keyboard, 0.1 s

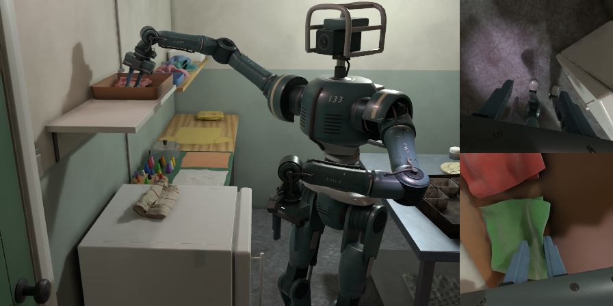R -382 308 1734, -39 92 4, 91 40 -8, 22. L 156 617 1088, 0 100 0, -65 0 76, 67. Base. Camera 773, 0 32 95, 100 0 0

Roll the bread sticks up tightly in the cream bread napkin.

R> d1 r1 z3
